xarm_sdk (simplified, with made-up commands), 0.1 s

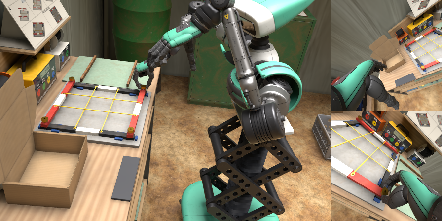R 475 -166 922, 0 1 -100, 99 -15 0, 16, tips 13 30 124, 24 62 126, 6 61 125, -10 41 56, -22 41 51. L 412 322 1268, 0 0 -100, -100 0 0, 96, tips 15 12 123, 21 -106 124, 4 -106 125, -13 -107 122, -28 -104 102. Base. Camera 519 1203 1701, -10 -83 -55, -99 5 9
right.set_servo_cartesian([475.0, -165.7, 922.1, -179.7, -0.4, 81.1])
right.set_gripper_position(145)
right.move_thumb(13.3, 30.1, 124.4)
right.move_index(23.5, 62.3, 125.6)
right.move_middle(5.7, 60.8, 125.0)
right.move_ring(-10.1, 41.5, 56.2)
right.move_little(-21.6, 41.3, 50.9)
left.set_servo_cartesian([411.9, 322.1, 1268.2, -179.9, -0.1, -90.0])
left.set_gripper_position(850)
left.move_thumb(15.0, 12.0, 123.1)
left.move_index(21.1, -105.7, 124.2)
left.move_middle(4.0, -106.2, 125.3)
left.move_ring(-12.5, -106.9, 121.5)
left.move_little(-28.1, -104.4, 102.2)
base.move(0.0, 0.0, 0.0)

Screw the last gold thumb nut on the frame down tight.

right.set_servo_cartesian([476.5, -163.9, 922.7, -179.9, 0.1, 53.6])
right.set_gripper_position(16)
right.move_thumb(17.3, 35.1, 123.4)
right.move_index(23.5, 60.3, 124.5)
right.move_middle(5.8, 59.5, 124.5)
right.move_ring(-10.1, 42.5, 57.2)
right.move_little(-20.9, 40.5, 51.5)
left.set_servo_cartesian([412.8, 323.1, 1268.1, -179.9, -0.2, -90.0])
base.move(0.0, 0.2, 0.0)
